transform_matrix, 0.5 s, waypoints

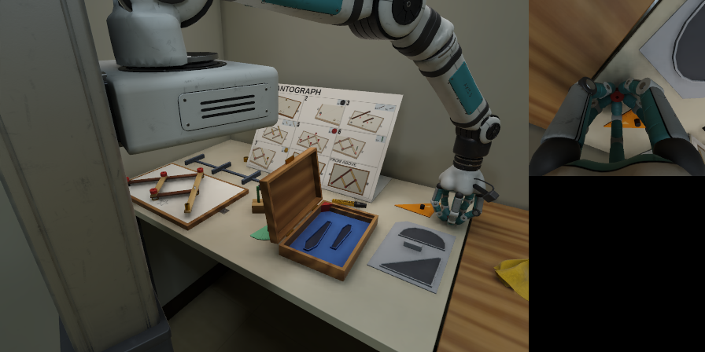R 724 -128 797, 0 0 -100, -13 99 0, 18, tips 0 -17 146, 17 -5 146, 10 14 146, -10 13 146, -16 -5 146. Base. Camera -77 -447 1266, 48 76 -43, 84 -54 -2
matrix: -0.992 -0.126 -0.001 0.724 -0.126 0.992 0.001 -0.128 0.001 0.001 -1.000 0.797; gripper: 0.018; thumb: 0.000 -0.017 0.146; index: 0.017 -0.005 0.146; middle: 0.010 0.014 0.146; ring: -0.010 0.013 0.146; little: -0.016 -0.005 0.146
base: 0.000 0.000 0.000

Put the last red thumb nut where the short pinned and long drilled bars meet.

matrix: -0.976 -0.217 0.000 0.691 -0.217 0.976 0.000 -0.094 0.000 0.000 -1.000 0.881; gripper: 0.003; thumb: 0.000 -0.014 0.144; index: 0.012 -0.004 0.144; middle: 0.008 0.010 0.144; ring: -0.007 0.010 0.144; little: -0.012 -0.004 0.144
